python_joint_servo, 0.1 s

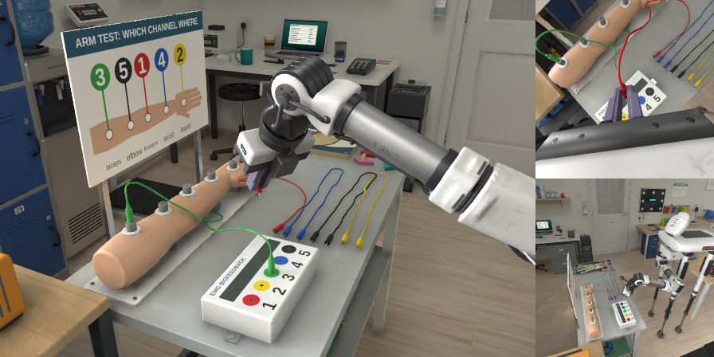R joints -87 92 68 87 75 82 24, 731 333 209, 48 -26 -84, -45 -89 1, 10. Torso joints 559. Base. Camera 349 920 540, 48 -77 -42, -85 -53 0
arm.servo_j([-1.525, 1.599, 1.192, 1.526, 1.302, 1.433, 0.426])
arm.gripper.move(0.010)
torso.move(0.559)
base.move(0.000, 0.000, 0.000)

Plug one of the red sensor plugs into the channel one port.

arm.servo_j([-1.636, 1.521, 1.177, 1.605, 1.346, 1.324, 0.371])
arm.gripper.move(0.000)
